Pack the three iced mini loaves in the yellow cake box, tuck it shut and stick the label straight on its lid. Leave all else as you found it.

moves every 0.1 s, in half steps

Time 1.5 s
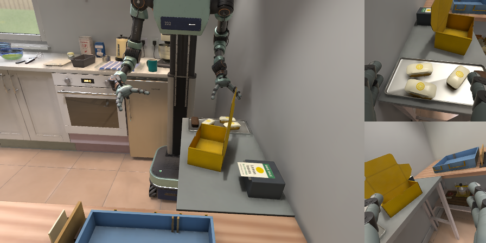C527 R444598487556507418421532448126t500425646i512574647m488574647e421569610 L563606531509550414400505492126t500575645i512426647m488426647e566542652

R500498500
B501496503
B504487512
L499498502 B508474523
B513461535
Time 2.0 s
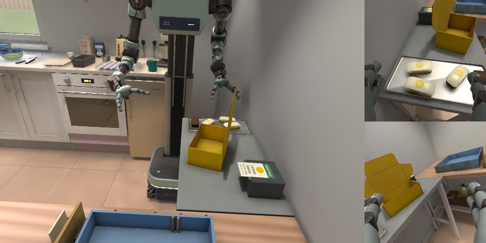C527 R444597484560507420423531445126t500425646i512574647m488574647e416569607 L562606533513550414401505488126t500575645i512426647m488426647e560542653

B516451544
R489504498 B520443552
B522438556
B523437558
B521439556
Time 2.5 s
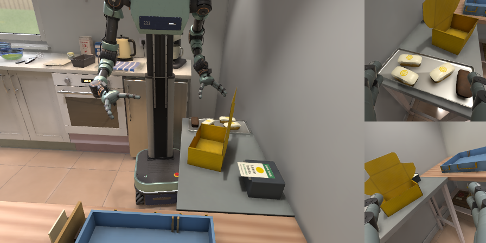C527 R438598468572507431433532433126t500425646i512574647m488574647e389569583 L545606536527550418404505471126t500575645i512426647m488426647e523542655

B519445551
B516452544
B513461536
B509473525
B504487513
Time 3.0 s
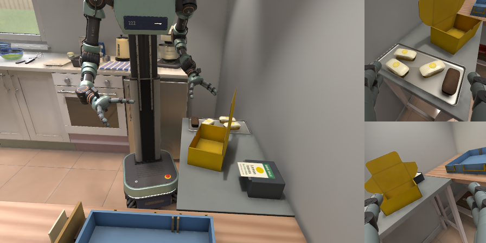C527 R436598453582507443444532423126t500425646i512574647m488574647e372569561 L532606536540550423410506457126t500575645i512426647m488426647e494542652

B502494505
B502490506
B504479512
B506466519
B509456524
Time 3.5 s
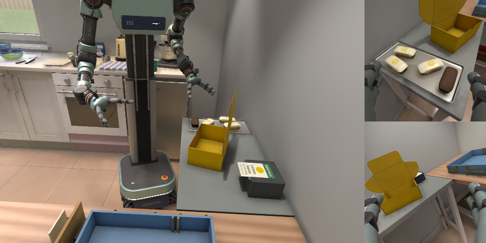C527 R436598451584507446446531422126t500425646i512574647m488574647e365569555 L530606537541550424411505455126t500575645i512426647m488426647e484542650

B512447529
B514441533
B515435537
B515433539
B516432539
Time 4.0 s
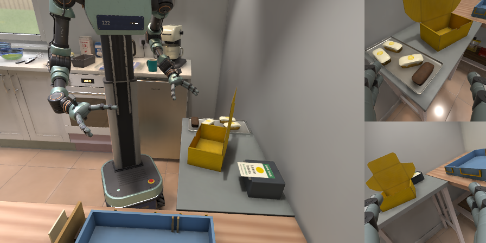C527 R423598433590507457458532415126t500425646i512574647m488574647e343569530 L504606531552550430418505443126t500575645i512426647m488426647e449542638

B516431540
B516432539
B515435538
B514441534
B512447530
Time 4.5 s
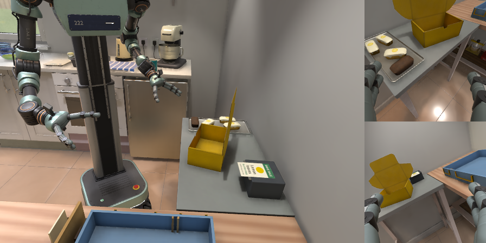C527 R415598414595507470469532410126t500425646i512574647m488574647e323569499 L482606521561550438426506433126t500575645i512426647m488426647e413542621

B509455525
B507464521
B505474515
B503486509
hold
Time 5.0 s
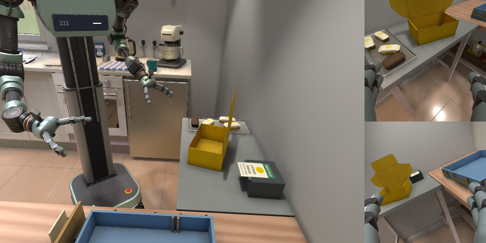C527 R412598405597507475474532409126t500425646i512574647m488574647e314569483 L473606517564550441430506429126t500575645i512426647m488426647e396542611

hold
hold
hold
hold
hold
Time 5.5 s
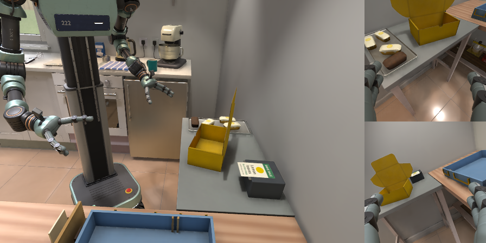C527 R413598406597507475474532409126t500425646i512574647m488574647e314569483 L474606518564550441430505429126t500575645i512426647m488426647e396542611

hold
hold
hold
R501500503 L501502503
R500512500e500514500 L500512500e500514500
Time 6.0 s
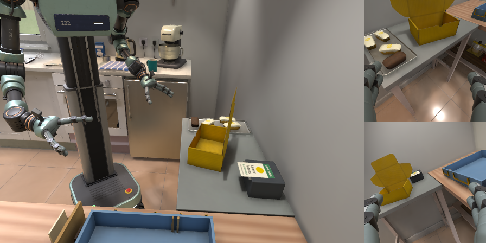C527 R413598406597507475474532409126t500425646i512574647m488574647e314569483 L474606518564550441430505428126t500575645i512426647m488426647e396542611

R500530500e500530500 L500528500e500530500
R500544500e503542499 L500544500e501544498
R500554500e506544499 L500554500e502548497
R500548500e503544499 L500550500e501546498
R500544500e500544500 L499546502e500544500
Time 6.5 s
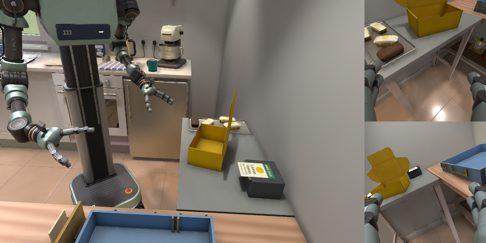C527 R413610406597507475475532409126t500425646i512574647m488574647e315579483 L474618517564550441430505429126t500575645i512426647m488426647e396552610

R499540502e499544502 L499542502e499542502
R499542502e499544502 L499542502e500544500
R500532500e496542502 L500530500e500538504
R500518500e494532501 L499518502e500526504
hold
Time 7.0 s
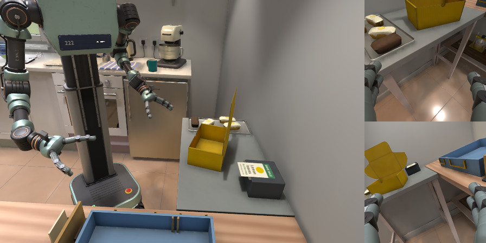C527 R413618406597507475474532409126t500425646i512574647m488574647e314589483 L473626517564550441430505429126t500575645i512426647m488426647e396562611

hold
hold
hold
R499496497495496504500t500502500i500498500m500498500 L513498498505504496500t500497500i500503500m500503500
R500492493489492507500t500511500i500489500m500489500 L523494497511508493500t500489500i500511500m500511500
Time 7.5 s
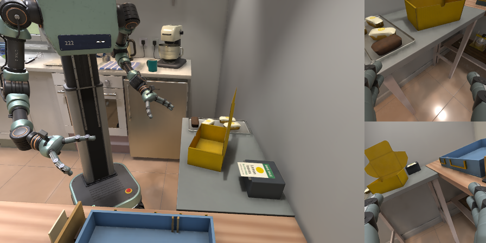C527 R412618406597508477475529408126t500426646i512572647m488572647e314589482 L475626517564550441429508430126t500573646i512428647m488428647e397563611

R500486488482486510500t500512500i500488500m500488500 L533492497518514490500t500488500i500512500m500512500
R500484484477482514500t500510499i500489499m500489499 L534494498524520487500t500489500i500511500m500511500
R500480481475480518500t500508499i500490499m500490499 L537494497527524486500t500492500i500511500m500511500
R501480479475480518500t500506500i500489500m500489500 L534494498527526486500t500494500i500511500m500511500
R501478479473480517500t500506500i500488500m500488500 L532494498526526485500t500495500i500511500m500511500
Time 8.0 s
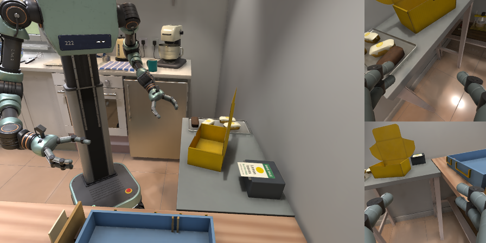C527 R412614402598517489487510401097t500441645i512555646m488555646e312587473 L483624516559555441420528447097t500559646i512445647m488445647e416564618

R500478481473480517500t500506500i500487500m500487500 L531494500526526485500t500495500i500511500m500511500
R500476481474480519500t500507500i500488500m500488500 L529494499526526485500t500493500i500511500m500511500
R499476478473480521500t500508500i500488500m500488500 L529494499527526486500t500492500i500511500m500511500
R501476479474482519500t500509500i500488500m500488500 L527494498526526488500t500491500i500505500m500505500
R499476478474482519500t500509500i500488500m500488500 L527492498527526486500t500491500i500505500m500505500
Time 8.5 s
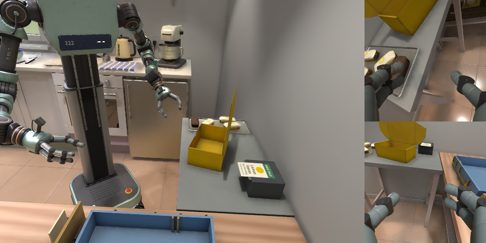C527 R413609396594533501506484402066t500453646i512536647m488536647e313585463 L491623516551563441415549478071t500547646i512460647m488460647e437560622

R500474477473482521500t500509500i500488500m500488500 L530492497527526486500t500491500i500504500m500504500
R500472477474484524500t500509500i500488500m500488500 L530492497527526486500t500492500
R501470475474486524500t500512500i500489500m500489500 L532492498529524487500t500496499i500507499m500507499
R500470474474486524500t500512500i500495500m500495500 L532492498529524487500i500501500m500501500
R500470474475488525500t500512500i500496500m500496500 L534492495528522489500t500498500
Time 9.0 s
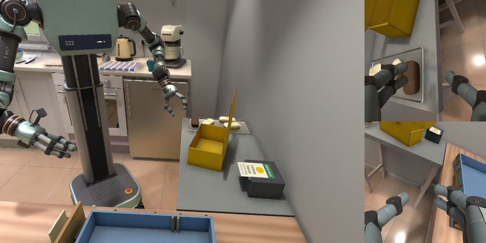C527 R413602390585552503525465410036t500469646i512522647m488522647e317582453 L499622515547571447421560510057t500539645i512465647m488465647e457555620

R499468471474490527500t500512500 L538492495530522490500
R501466468476492528500t500505499i500494499m500494499 L543490496533522492500
R500464465478494529500t500503500i500499500m500499500 L545490495535522493500
R502464462480498532500t500505499i500497499m500497499 L550490495533520497500
R502460459482502533500t500512497i500494498m500494498 L555490494533520499500
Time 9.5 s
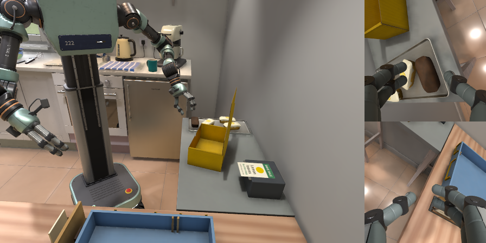C527 R413595380569573495540457419022t500479645i512518646m488518646e327579445 L511620514542582461429556542056t500537646i512464647m488464647e471553613

R501462456486506534500t500502500i500502500m500502500 L561492495534520506500
R501464456490508531500 L564494495531520514500
R500470465495508527500 L567496494527520521500
R500480477498506518500 L562498494519518526500
R497490489499504509500 L557498495513516532500
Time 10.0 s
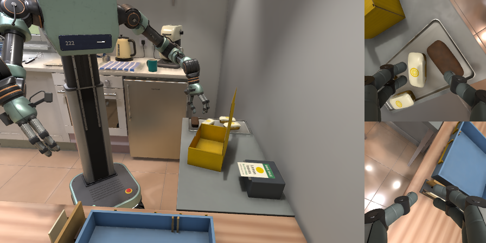C527 R413588371550586487545462419023t500480645i512520646m488520646e342573438 L528620512522595476431532564056t500537646i512464647m488464647e479558600

L551498496507512535500
L546502498500508538500
R497498501 L542504500493506538500
L536506499489502538500
L531508500487498537500
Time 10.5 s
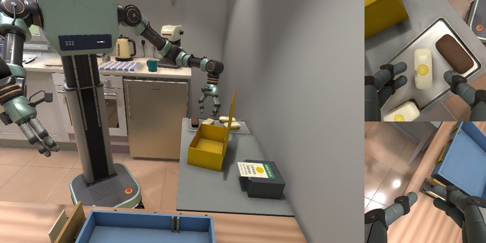C527 R413588371550586487545462419023t500479645i512520646m488520646e343573437 L538621511488595472427511568056t500537646i512464647m488464647e486562584

L525510501486494534500
L518512502486490531500
L511510502490490524500
L504508500491492518500
hold
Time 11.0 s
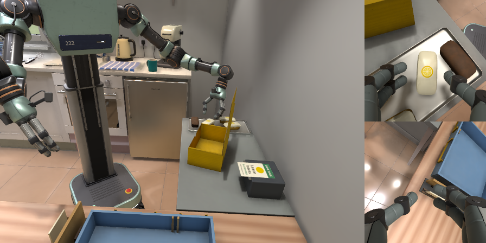C527 R413588371550586487545462419023t500479645i512520646m488520646e343573437 L542624511469587461422500562056t500537646i512464647m488464647e490562572

hold
hold
L496498502
hold
hold
R496496502 L496496502
